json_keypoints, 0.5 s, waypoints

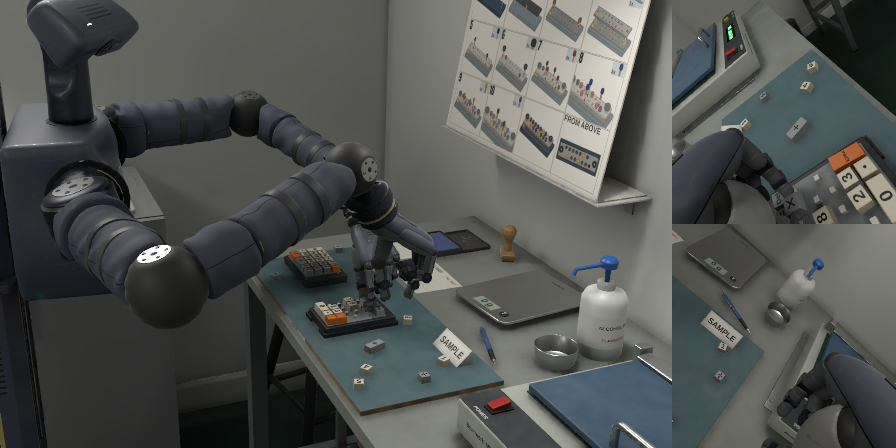R 506 -344 222, -8 -2 -100, 97 21 -9, 12, tips 15 28 124, 15 66 126, 6 43 74, -10 40 66, -21 39 60. L 546 -31 58, -1 -2 -100, -17 99 -2, 5, tips 15 -31 125, 16 -60 126, 7 -44 73, -10 -40 65, -21 -39 58. Base. Camera 142 -1485 793, 21 91 -36, 97 -23 1
{"right": {"points": [516.4, -341.8, 342.0, 490.9, -347.0, 223.8, 521.6, -340.3, 221.1], "thumb": [15.4, 28.0, 124.4], "index": [14.8, 65.7, 125.6], "middle": [6.2, 43.4, 74.3], "ring": [-9.7, 40.4, 66.4], "little": [-20.9, 39.4, 59.9]}, "left": {"points": [547.8, -28.2, 178.1, 543.9, -18.5, 57.9, 548.2, -43.5, 58.4], "thumb": [14.6, -31.2, 124.6], "index": [15.5, -59.5, 125.9], "middle": [6.5, -43.6, 72.7], "ring": [-10.2, -40.5, 64.6], "little": [-21.1, -39.1, 58.2]}, "base": [0.0, 0.0, 0.000]}

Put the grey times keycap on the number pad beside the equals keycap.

{"right": {"points": [516.0, -343.7, 342.3, 490.9, -347.0, 224.0, 520.9, -340.5, 221.5], "thumb": [15.2, 28.5, 124.4], "index": [14.5, 65.5, 125.5], "middle": [6.1, 43.5, 74.6], "ring": [-9.8, 40.4, 66.2], "little": [-20.7, 39.4, 60.0]}, "left": {"points": [548.2, -29.9, 171.2, 545.2, -19.2, 51.2, 549.3, -42.3, 51.3], "thumb": [14.8, -33.0, 124.4], "index": [15.5, -58.5, 125.9], "middle": [6.5, -43.5, 72.4], "ring": [-10.4, -40.8, 64.5], "little": [-21.4, -39.1, 59.1]}}
